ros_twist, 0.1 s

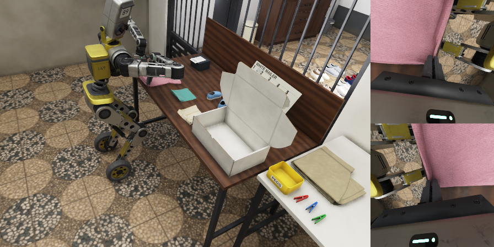R 243 -81 810, -23 10 -97, 97 3 -23, 4. L 239 120 810, -23 -11 -97, -97 -2 23, 3. Base. Camera -378 -1591 1824, 41 64 -64, 87 -48 8

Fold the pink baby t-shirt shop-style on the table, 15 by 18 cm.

right_twist: {linear: {x: -0.007, y: 0.000, z: -0.009}, angular: {x: 0.01, y: 0.04, z: 0.00}}
right_gripper: {position: 0.000}
left_twist: {linear: {x: -0.008, y: 0.000, z: -0.010}, angular: {x: -0.01, y: 0.03, z: -0.04}}
left_gripper: {position: 0.001}
cmd_vel: {linear: {x: 0.000, y: 0.000}, angular: {z: 0.00}}
